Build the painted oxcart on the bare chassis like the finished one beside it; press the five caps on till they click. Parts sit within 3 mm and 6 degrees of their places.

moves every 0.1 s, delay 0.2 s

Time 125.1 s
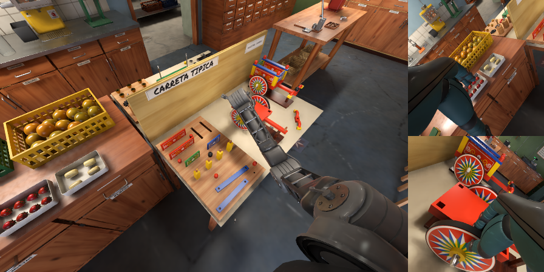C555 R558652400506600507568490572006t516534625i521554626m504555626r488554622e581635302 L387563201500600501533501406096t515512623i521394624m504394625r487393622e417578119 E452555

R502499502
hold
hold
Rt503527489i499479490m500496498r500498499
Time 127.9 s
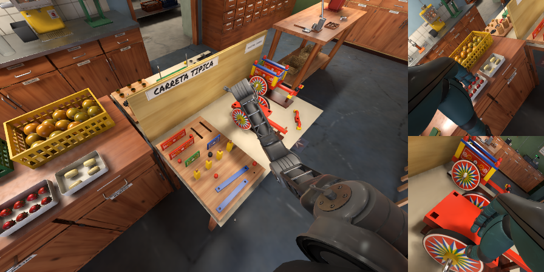C555 R559643401505600506569492572026t515526625i521568626m504566625r487567621e580633306 L387563202500600501533501406096t515512623i521394624m504394625r487393622e417578119 E452555

Rt500467497i495530496m502486459r502476453
Rm501495468r502489458
Rm500500484
Rm500499494r500501491
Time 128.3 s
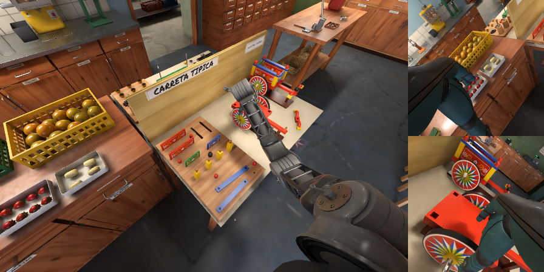C555 R559643401505600506569492572063t515494625i516601625m506544585r490539583e580633306 L387563202500600501533501406096t515512623i521394624m504394625r487393622e417578119 E452555

Rm500499498r500500496
Rr500500498
Rm500500499
hold
hold
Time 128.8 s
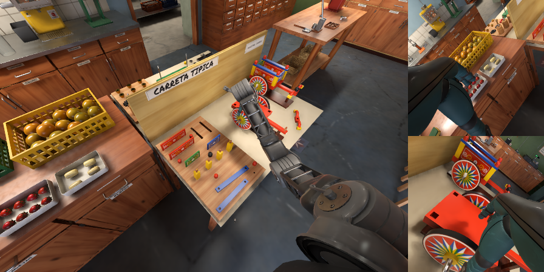C555 R559644401505600506569492572071t515488623i515605624m506544574r490540566e580633306 L387563202500600501533501406096t515512623i521394624m504394625r487393622e417578119 E452555

R504491495500497500500t500517502i499482502e509498500
R509484488500494500500
R521494476499488500500t500514501i500485501
R530509463499482501500t500509500i500490500
R536515455499478501500t500510500i500489500
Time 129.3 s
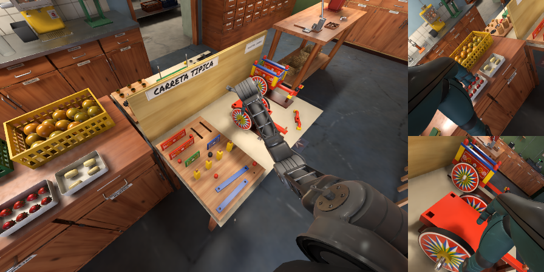C555 R562639397505600506564492577049t515503625i515589626m506544574r490540566e584633305 L387563202500600501533501406096t515512623i521394624m504394625r487393622e417578119 E452555

R537514454499476501500t500511500i500489500
R537512455499474500500t500510500i500489500
R538510455499472500500t500508500i500488500e537495433
R537507455499471500500t500509500i500494500e534487435
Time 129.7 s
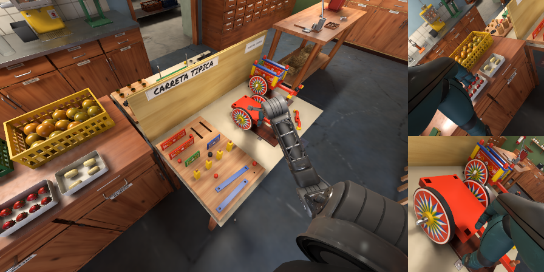C555 R577645378502600506534494594031t515514625i515577626m506544574r490540566e600639282 L387563202500600501533501406096t515512623i521394624m504394625r487393622e417578119 E452555

R536504456499471500500t500510499i500494499e529482439
R535504457499471501500t501510498i502488497m500500499r500500499
R534505458498471501500t500504500i500498500m501500500r499500500
R533511459498471500500t501508498i501492498m500500499r500500499
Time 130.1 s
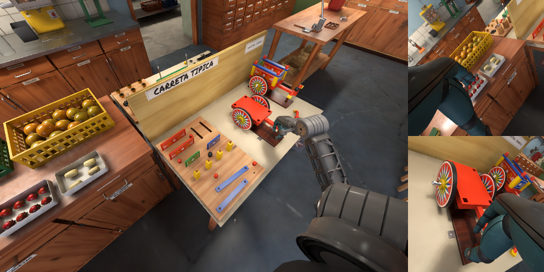C555 R592648359500600505491495599016t515525625i515568625m506543574r490540566e615634254 L387563202500600501533501406096t515512623i521394624m504394625r487393622e417578119 E452555

R531519461499471500500t500499500i499505501m500500501r500500501
R528529464499471500500
R524537469499470500500t499496501
R521544473499470500500e502496495
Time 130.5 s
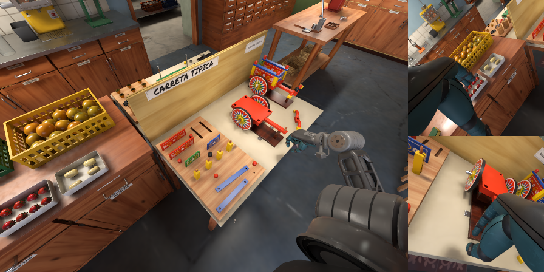C555 R608656340499600502446497584010t515529624i516564625m506543574r490540566e623622231 L387563201500600501533501406096t515512623i521394624m504394625r487393622e417578119 E452555

R519549476500471499500
R517552478500473499500
R516552479499474499500
R516550480499477499500
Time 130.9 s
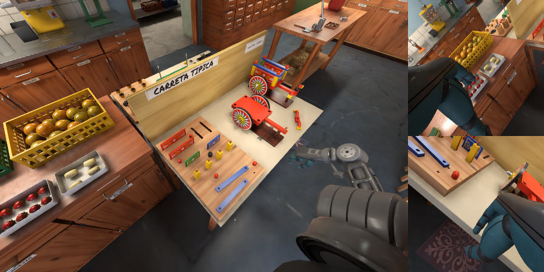C555 R616674330499600501418498558013t515527624i515566625m506544575r490540567e623620230 L387563202500600501533501406096t515512623i521394624m504394625r487393622e417578119 E452555

R514547482500480499500
R509538487500485499500
R505528494500491499500
R502515499500496499500
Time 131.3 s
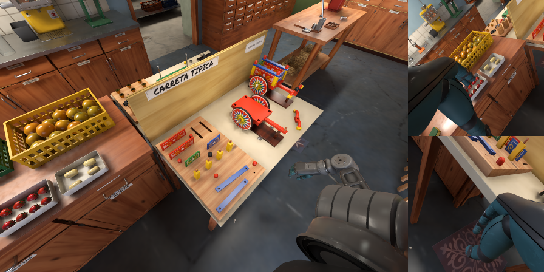C555 R622695321499600500404499529013t515527624i515566625m506544575r490540567e624622235 L387563201500600501533501406096t515512623i521394624m504394625r487393622e417578119 E452555

hold
hold
R500500500500500500500
hold
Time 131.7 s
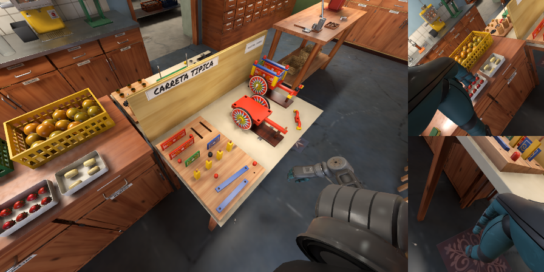C555 R623701321500600500403500523013t515527624i515566625m506543575r490540567e624623239 L387563202500600501533501406096t515512623i521394624m504394625r487393622e417578119 E452555

hold
R500501500 L500502500
R500504500e500504500 L500505500e500505501
R500508500e500508499 L500508500e499509501
R500511500e500512499 L500511500e500512500
R500514500e500514499 L500514500e500514500
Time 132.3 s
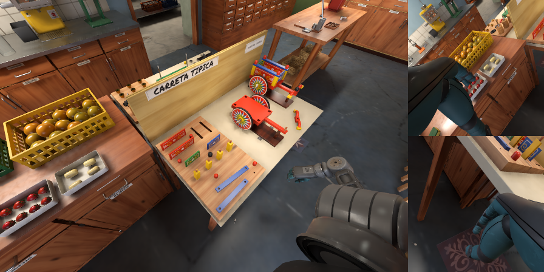C555 R623701321500600500403500523013t515527624i515566625m506543575r490540567e624623239 L387564202500600501533501406096t515512623i521394624m504394625r487393622e417578119 E452555

R500517500e500518500 L500517500e500517500
R500520500e500520500 L500520500e500520500
R500523500e500521500 L500523500e501523499
R500525500e499522501 L500526500e501525499
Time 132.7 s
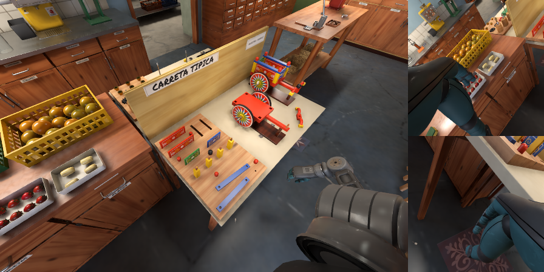C555 R623701321500600500403500523013t515527624i515566625m506543575r490540567e624623239 L387563202500600501533501406096t515512623i521394624m504394625r487393622e417578119 E452555

R500524500e499522501 L500524500e501524499
R500522500e500521500 L500522500e500522500
R500521500e500521500 L500521500e500522500
R500521500e500521500 L500521500e500521500
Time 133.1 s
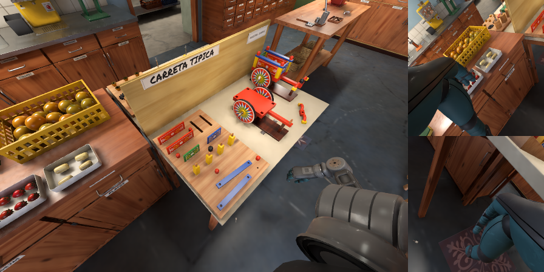C555 R623702321500600500403500523013t515527624i515566625m506543575r490540567e624624239 L387565202500600501533501406096t515512623i521394624m504394625r487393622e417579119 E452555

R500520500e500521500 L500521500e500520499
R500521500e500521500 L500521500e500521499
R500521500e500521500 L500521500e500521500
R500520500e500521500 L500520500e500520500
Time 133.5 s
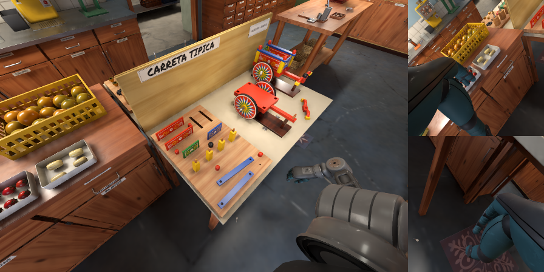C555 R623702321500600500403500523013t515527624i515566625m506543575r490540567e624625239 L387565202500600501533501406096t515512623i521394624m504394625r487393622e417581119 E452555

R500520500e500521500 L500521500e500521500
R500520500e500521500 L500520499e500521500
R500522500e500521500 L500521500e500521500
R500521500e500521500 L500521500e500521500
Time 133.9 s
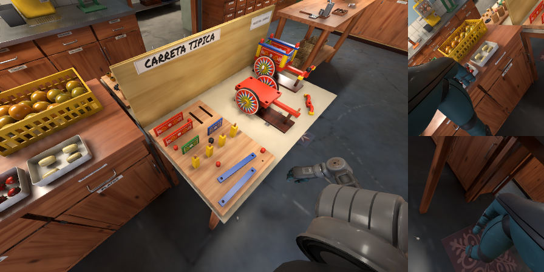C555 R623702320500600500403500523013t515527624i515566625m506544575r490540567e624625239 L387565202500600501533501406096t515512623i521394624m504394625r487393622e417581119 E452555

R500520500e500520500 L500520500e500520500
R500519500e500520500 L500519500e500519500
R500520500e500520500 L500519500e500519500
R500520500e500520500 L500520500e500520500
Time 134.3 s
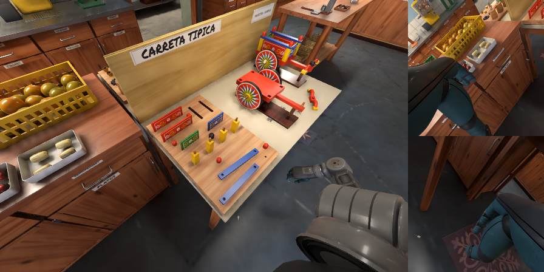C555 R623703321500600500403500523013t515527624i515566625m506543575r490540567e624624239 L387565202500600501533501406096t515512623i521394624m504394625r487393622e417580119 E452555

R500519500e500520500 L500520500e500520500
R500519500e500520500 L500520500e500520500
R500519500e500520500 L500519500e500520500
R500521500e500520500 L500521500e500521500
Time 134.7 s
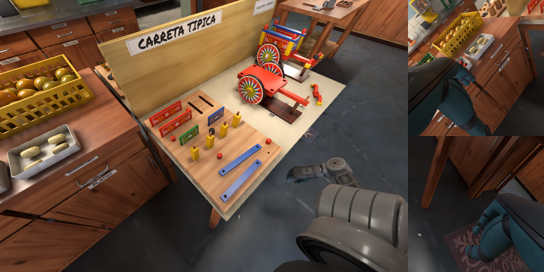C555 R623702320500600500403500523013t515527624i515566625m506543575r490540567e624624239 L387565202500600501533501406096t515512623i521394624m504394625r487393622e417579119 E452555

R500521500e500520500 L500521500e500521500
R500520500e500520500 L500520500e500519500
R500519500e501519500 L500518500e500518500
R500520500e500520500 L500520500e500520500
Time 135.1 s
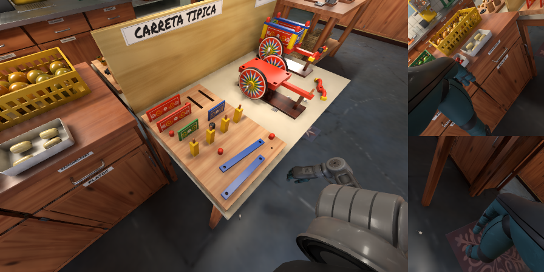C555 R623703320500600500403500523013t515527624i515566625m506544575r490540567e624624239 L387565202500600501533501406096t515512623i521394624m504394625r487393622e417580119 E452555

R500521500e500521500 L500521500e500521500
R500521500e500521500 L500521500e500521500
R500520500e500521500 L500520500e500521500
R500520500e500520500 L500520500e500520500
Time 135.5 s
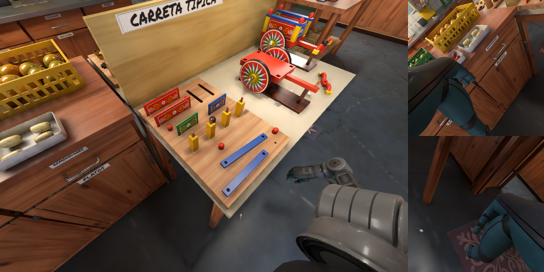C555 R623703320500600500403500523013t515527624i515566625m506543575r490540567e624625239 L387565202500600501533501406096t515512623i521394624m504394625r487393622e417581119 E452555

R500520500e500520500 L500520500e500520500
R500520500e500520500 L500520500e500520500
R500520500e500520500 L500520500e500520500
R500519500e500520500 L500520500e500520500
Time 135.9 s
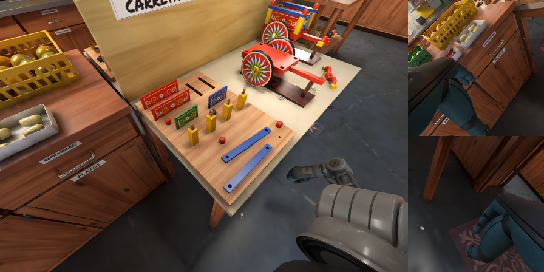C555 R623703320500600500403500523013t515527624i515566625m506544575r490540567e624624239 L387565202500600501533501406096t515512623i521394624m504394625r487393622e417579119 E452555

R500519500e500520500 L500520500e500520500
R500520500e500520500 L500520500e500520500
R500520500e500520500 L500520500e500520500
R500519500e501519500 L500518500e500519500
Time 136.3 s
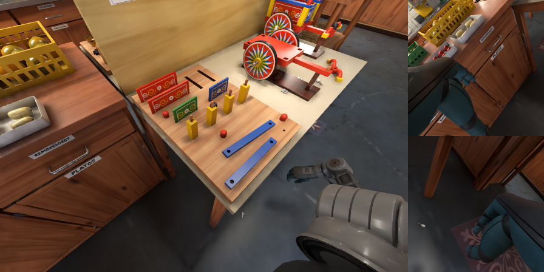C555 R623702321500600500403500523013t515527624i515566625m506544575r490540567e624625239 L387565202500600501533501406096t515512623i521394624m504394625r487393622e417581119 E452555

R500516500e501518499 L500516500e499516500
R500513500e501517498 L500512500e499513500
R500509500e501512499 L500509500e499510500
R500506500e500506500 L500506500e500507500
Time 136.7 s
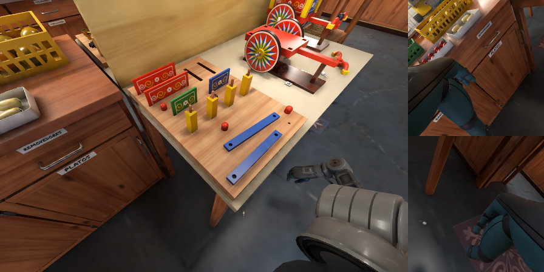C555 R623701321500600500403500523013t515527624i515566625m506544575r490540567e624624239 L387564202500600501533501406096t515512623i521394624m504394625r487393622e417579119 E452555

L500503500
hold
hold
hold
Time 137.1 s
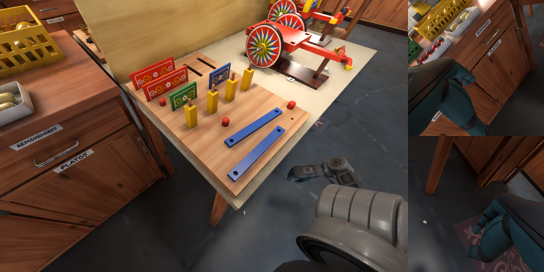C555 R623701321500600500403500523013t515527624i515566625m506543575r490540567e624623238 L387563202500600501533501406096t515512623i521394624m504394625r487393622e417578119 E452555

R500502500 L500502500
R500507500e500507500 L500507500e500507500
R500514500e500514499 L500514500e500514500
R500520500e500520500 L500520500e500520500
R500525500e499522501 L500525500e501524499
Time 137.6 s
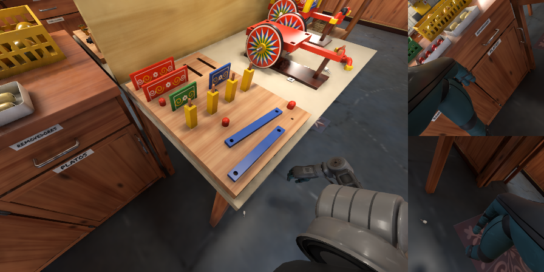C555 R623701321500600500403500523013t515527624i515566625m506543575r490540567e624623239 L387564202500600501533501406096t515512623i521394624m504394625r487393622e417578119 E452555

R500525500e499522501 L500525500e501524499
R500521500e500521500 L500521500e500522500
R500521500e500521500 L500521500e500521500
R500521500e500521500 L500521500e500521500
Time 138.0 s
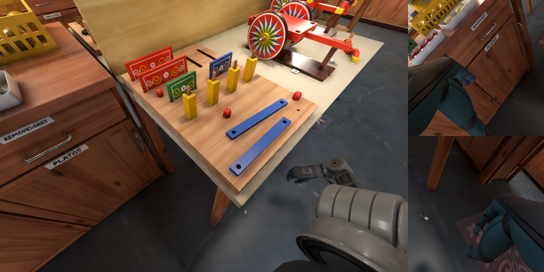C555 R623702321500600500403500523013t515527624i515566625m506544575r490540567e624625239 L387565202500600501533501406096t515512623i521394624m504394625r487393622e417580119 E452555

R500521500e500521500 L500521500e500521500
R500520500e500521500 L500521500e500521500
R500521500e500521500 L500521500e500521500
R500521500e500521500 L500521500e500521500
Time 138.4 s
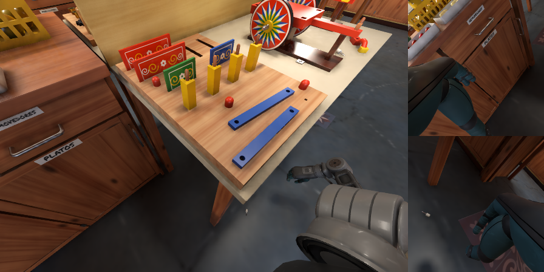C555 R623702321500600500403500523013t515527624i515566625m506543575r490540567e624625239 L387565202500600501533501406096t515512623i521394624m504394625r487393622e417581119 E452555

R500518500e501520499 L500518500e500519500
R500512500e502516498 L500512500e499513500
hold
R500501500
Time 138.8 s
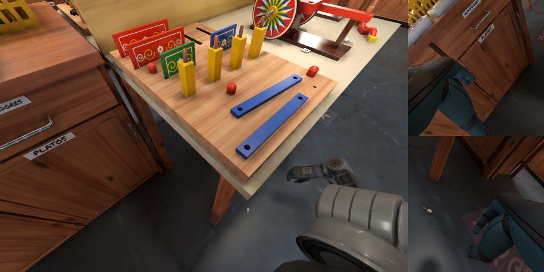C555 R623702321500600500403500523013t515527624i515566625m506544575r490540567e624624239 L387565202500600501533501406096t515512623i521394624m504394625r487393622e417579119 E452555

L500500500
hold
hold
R496512498
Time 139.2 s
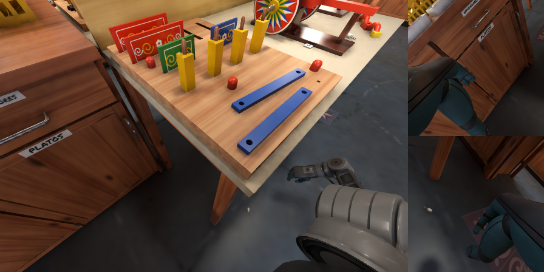C555 R623701321500600500403500523013t515527624i515566625m506544575r490540567e624623238 L387563202500600501533501406096t515512623i521394624m504394625r487393622e417578119 E452555

R491524495
R480531490
R469534485500501500500
R463536481
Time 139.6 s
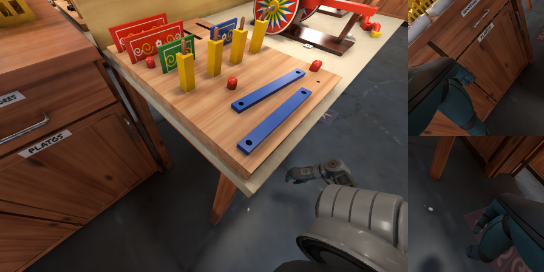C555 R622706320500600500403500523013t515527624i515566625m506543575r490540567e623625239 L387563202500600501533501406096t515512623i521394624m504394625r487393622e417578119 E452555

R462537481500501500500
R463537482500502500500
R463536483e483509492
R462536482500501500500e494503497
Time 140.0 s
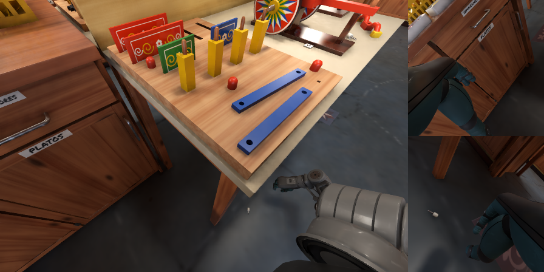C555 R607721312500600500403500524013t515527624i515566625m506543575r490540567e615630234 L387563202500600501533501406096t515512623i521394624m504394625r487393622e417578119 E452555

R463536482500501500500e502499502
R464536481e504500507
R464536482500501500500e502502511
R466536484500502500500e500505515
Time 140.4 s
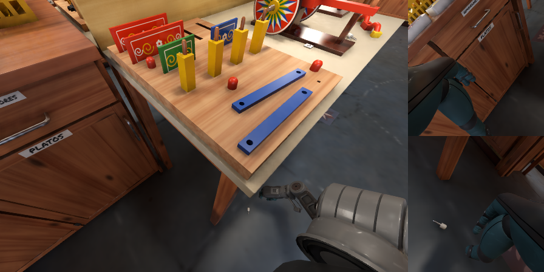C555 R589739304500600500404500526013t515527624i515566625m506544575r490540567e611633234 L387563202500600501533501406096t515512623i521394624m504394625r487393622e417578119 E452555

R471535486e497508518
R484531492e494509519
R495524497e492509517
R500513500e494505510
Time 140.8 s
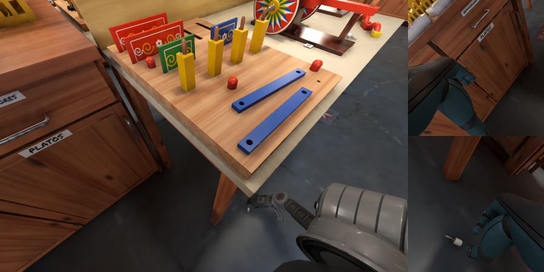C555 R576753297500600500404500528013t515527624i515566625m506544575r490540567e611635240 L387563202500600501533501405096t515512623i521394624m504394625r487393622e417578119 E452555

Re498501504
hold
hold
R500500500
